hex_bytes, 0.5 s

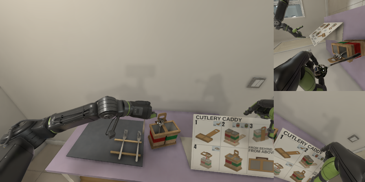R 482 301 261, 0 100 0, 20 0 98, 68, tips 15 -10 124, 15 102 125, 6 43 74, -10 41 66, -21 40 59. L 47 339 371, 28 54 80, -94 0 33, 25, tips 16 -20 107, 16 -74 108, 6 -45 63, -11 -43 55, -22 -42 51. Camera 630, 0 51 86, 100 0 0

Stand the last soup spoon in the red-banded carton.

7FA7FF80280080080049B80080080080080080080080080080080080080080080061350396B7206E0787E61800800800800800800800800800800800800800800800
